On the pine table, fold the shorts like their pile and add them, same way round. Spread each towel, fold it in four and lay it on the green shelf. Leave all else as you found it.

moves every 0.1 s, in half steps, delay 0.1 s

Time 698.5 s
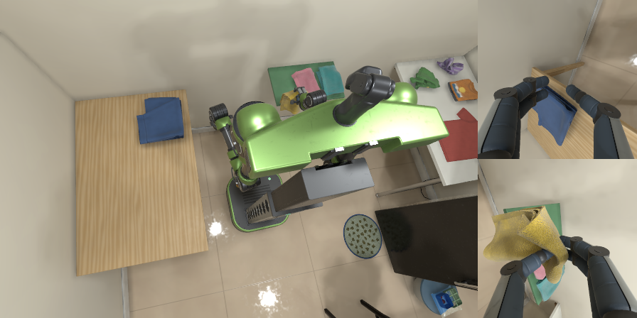C572 R609805444485557581490418556003t500490642i512509646m488512647e644782331 L493827411479579558527561426026t500522646i512479646m488479646e535783315

R499528520
R493516544492502499500
R490512563492500499500
R487508577492500499500
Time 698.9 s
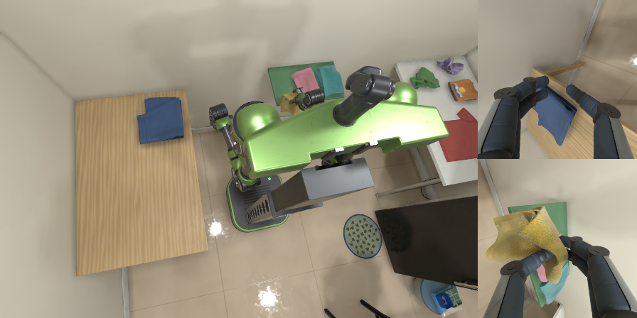C572 R609809446486560579489420559003t500490642i512509646m488511647e642782334 L493827411479579558527561426026t500522646i512479646m488479646e535783315

R487510581492500499500
R487512577489500498500
R487514569487500498500
R489518565487500498500
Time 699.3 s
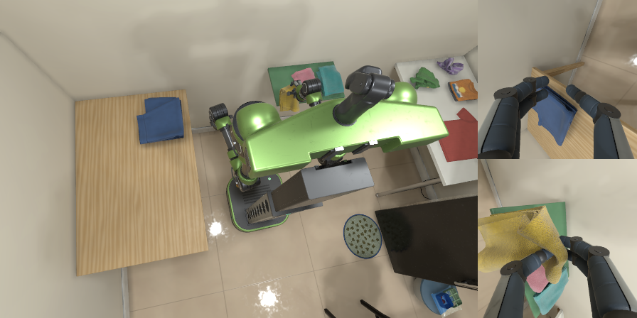C572 R606812460486565575488424564003t500490642i512509646m488511647e637785348 L492828412479579557527561426026t500522646i512479646m488479646e535783315

R490520561486500498500
R490524561485500496500
R490528559485500496500
R490530559485502496500
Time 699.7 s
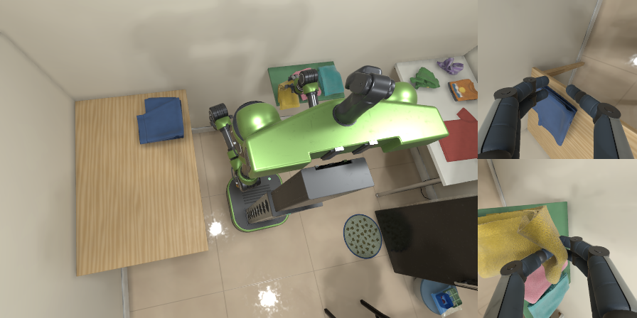C572 R605816470487571570487429569003t500490642i512509646m488511647e633784361 L493827411479579558527561426026t500522646i512479646m488479646e535783314

R489532555483502497500
R491532552483500497500
R490534550484500499500
R492536548486500498500
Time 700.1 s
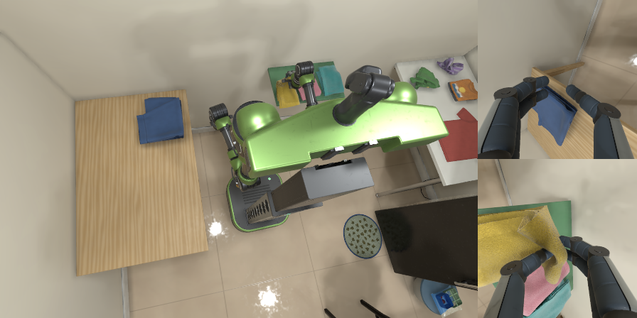C572 R603820478489576564486435575003t500490642i512509646m488511647e630782374 L492828412479579558527561426026t500522646i512479646m488479646e535783314

R492536546486500498500
R493536544485500496500
R493536544485500496500
R493536542483500497500
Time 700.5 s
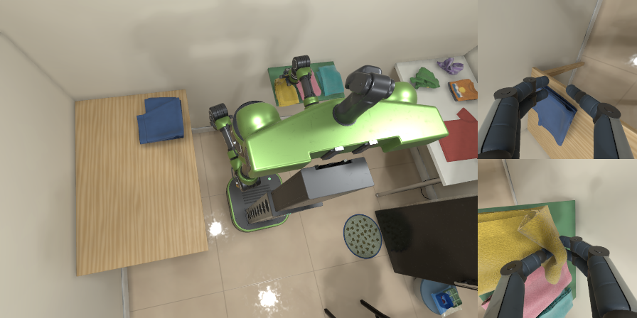C572 R602827487490582556485443581003t500490643i512509646m488511646e627779385 L493828412479579558527561426026t500522646i512479646m488479646e535783314

R493536540481500497500
R492534538481500497500
R494532536481500497500
R494530536481500497500
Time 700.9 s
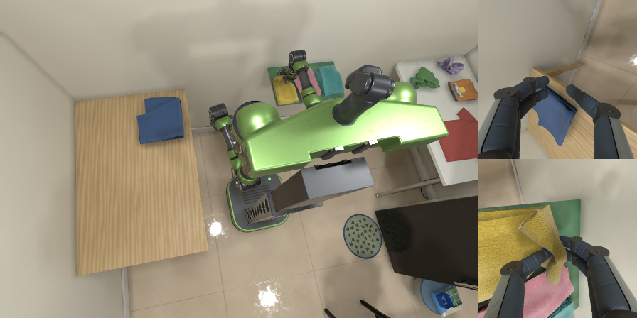C572 R600834494491587548484451586003t500490643i512509646m488511646e624773397 L492828412479579558527561426026t500522646i512479646m488479646e535783314

R495528531483500497500
R497520521
R499510508494500499500
hold
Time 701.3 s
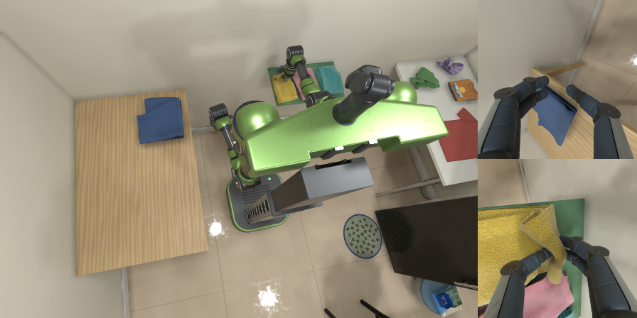C572 R600838499492591540484459590003t500490643i512509646m488511646e622766408 L492828412479579557527561426026t500522646i512479646m488479646e535783314

hold
hold
R500498498
R498500502498500498500
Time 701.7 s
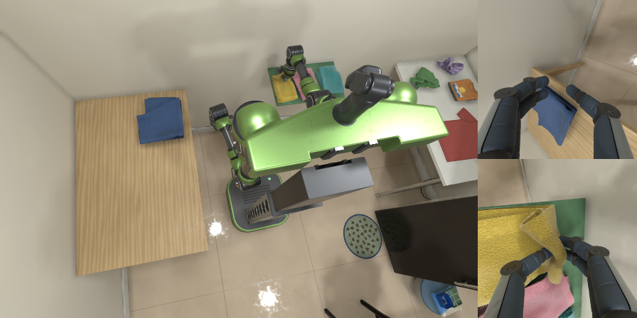C572 R600839499492591540484459590003t500490643i512509646m488511646e622765409 L493827411479579558527561426026t500522646i512479646m488479646e535783314

R500504510494500499500
R498508514491500497500
R499510518489500498500
R498508514489500498500
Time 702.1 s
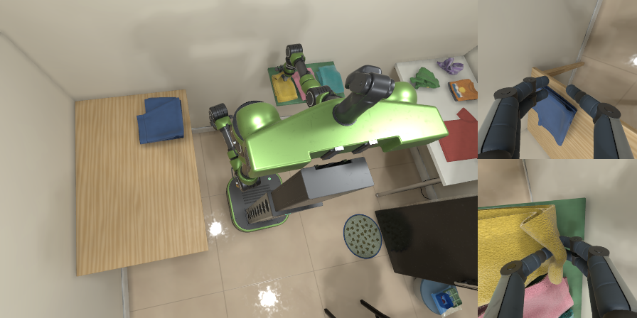C572 R599839500493592538483462591003t500490643i512509646m488511646e621762413 L492828411479579558527561426026t500522646i512479646m488479646e535783314

hold
hold
R502498498500500500500
hold
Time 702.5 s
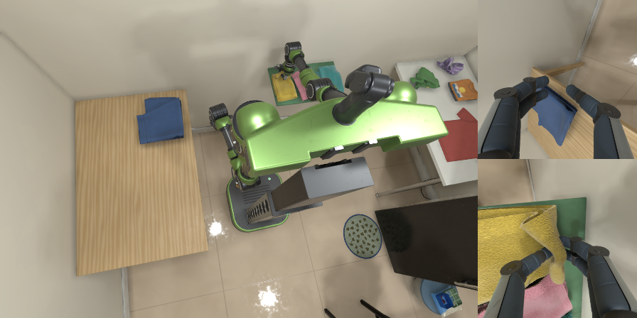C572 R599841502494594533483466593003t500490643i512509646m488511646e619756419 L492828412479579558527561426026t500522646i512479646m488479646e535783314

hold
R500496500i500478488m500477488
R500494502t500517491i500486492m500484492
R499492504t500501499i500501498m500499498
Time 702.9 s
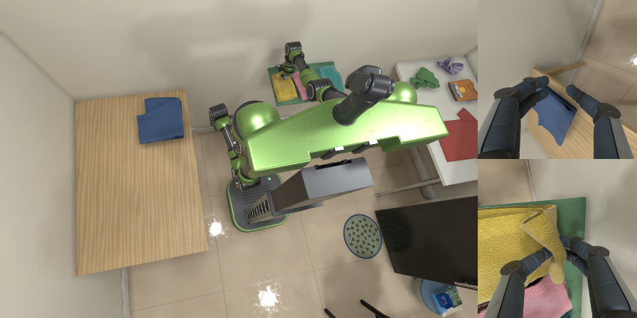C572 R599840502494594534483466592003t500489643i512509646m488511646e619756419 L493827411479579558527561426026t500522646i512479646m488479646e535783314

R499490506t500489502i500512500m500510500
R499488506502500502500t500487503i500513501m500511500
R499488506504500501500t500487503i500511501m500511500
R501488504504500501500i500505500m500506500
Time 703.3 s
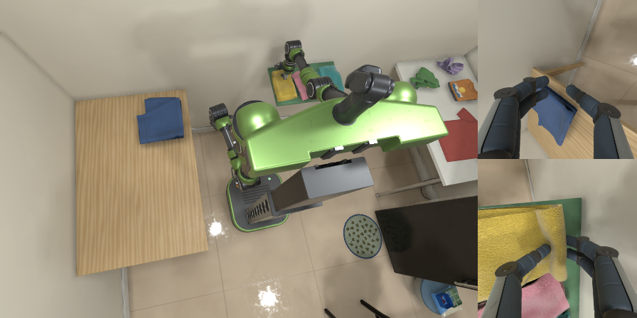C572 R599839504494594534483465592023t500479645i512520646m488520646e619754420 L492828412479579558527561426026t500522646i512479646m488479646e535783314

R500484502506500501500t500499500i500501500m500501500
R501478504511500502500
R499472504514500502500
R500464502519500503500
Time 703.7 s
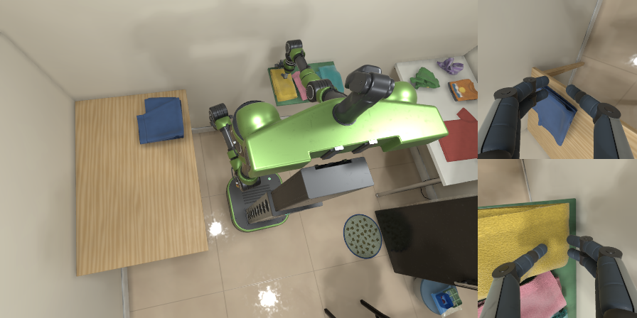C572 R599837505493592538483461591030t500476646i512523646m488523646e620757418 L493828412479579558527561426026t500522646i512479646m488479646e535783314

R500456498523500504500
R501450492525500504500
R502448487525500504500
R503450481523500504500
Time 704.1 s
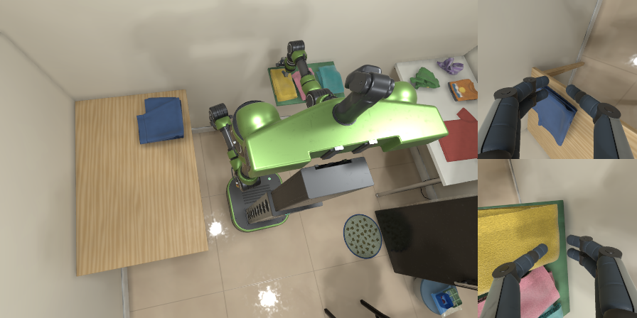C572 R599831505491588547484452586029t500476645i512523646m488522646e621764410 L492828412479579558527561426026t500522646i512479646m488479646e535783314

R505456479519500505500
R503470483515500504500
R502482489
hold
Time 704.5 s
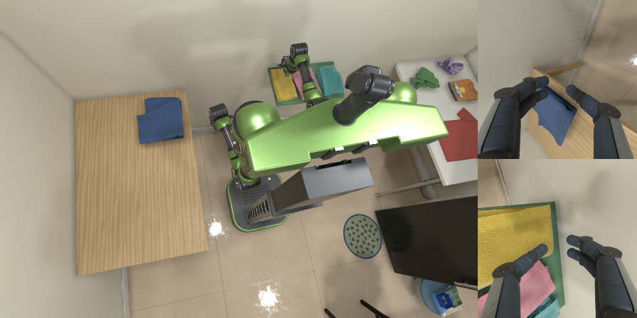C572 R599823503489581557486442580029t500476645i512522646m488522646e623771401 L493827411479579558527561426026t500522646i512479646m488479646e535783314

hold
hold
hold
R504500487498490498500t500491500i500509500m500509500
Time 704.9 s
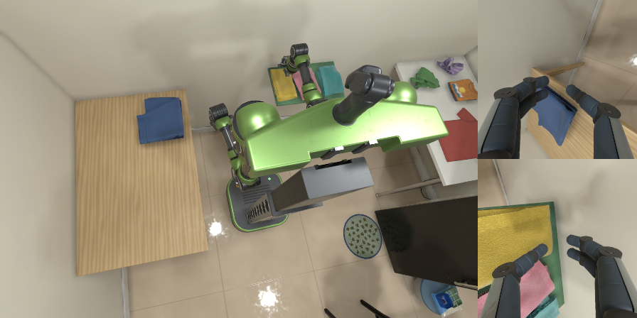C572 R599823502489581558486441579029t500476645i512522646m488522646e624771400 L492828412479579557527561426026t500522646i512479646m488479646e535783314

R506500477495478497500t500488500i500513500m500513500
R508500466493470497500t500489500i500511500
R510498462491464497500
R509498460491462497500
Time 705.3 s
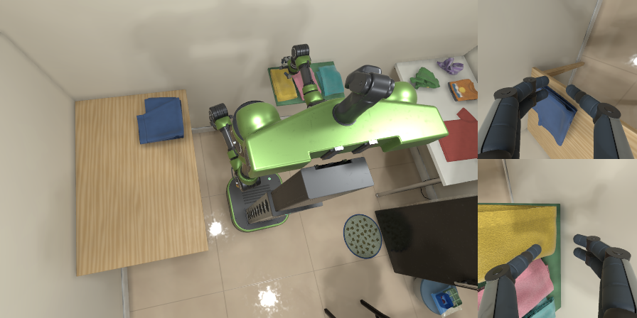C572 R600823500485582555478443579049t500466646i512533647m488533646e624772399 L492828412479579558527561426026t500522646i512479646m488479646e535783314

R511500458491460495500
R511500456491458495500
R510500454491456495500
R512500451491456495500
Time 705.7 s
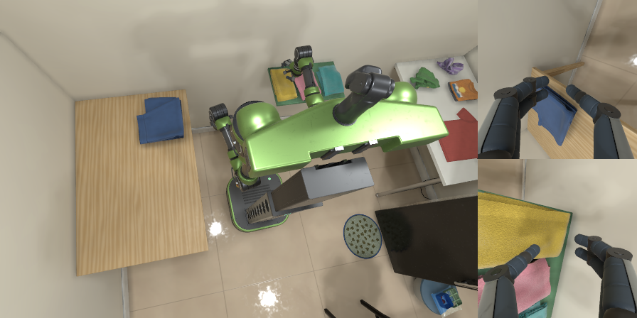C572 R601823492475585546458448574054t500464645i512535647m488535646e626774396 L493828412479579558527561426026t500522646i512479646m488479646e535783314

R512502449491454493500
R510500450490454491500
R510502450490454488500
R509504448491454485500
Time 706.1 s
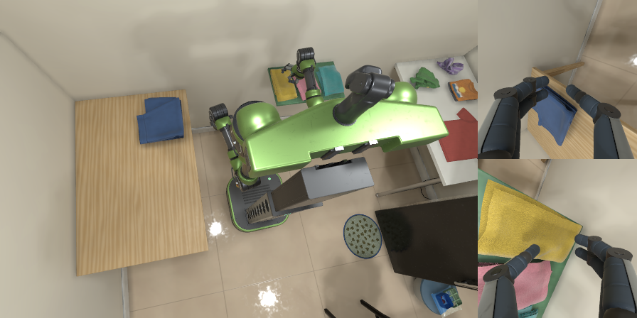C572 R603824485468588534438453563054t500464645i512535647m488535646e627776393 L493827411479579558527561426026t500522646i512479646m488479646e535783314

R509506446491454483500
R511508443491454483500
R511510443491454481500
R511512443491454481500
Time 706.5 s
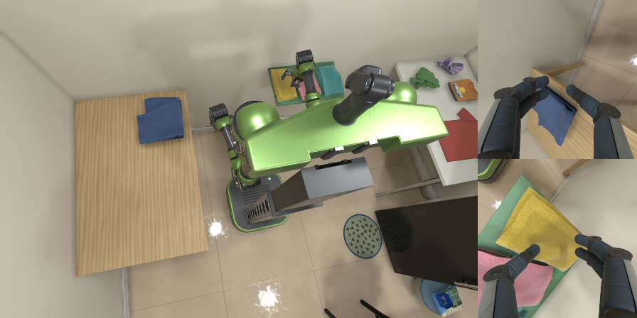C572 R604825476468593521420462547054t500464645i512535647m488535646e627777389 L492828412479579558527561426026t500522646i512479646m488479646e535783314

R509512446491454481500
R509514448491454481500
R508512454491454481500
R507514456493454481500
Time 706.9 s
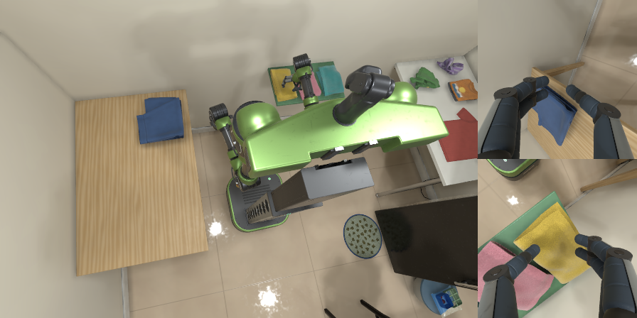C572 R606827467474596509407473526054t500464645i512535647m488535646e627779385 L493828411479579558527561426026t500522646i512479646m488479646e535783314

R505516461495454481500
R504518465499456482500
R504520467501458482500
R505520471503458483500
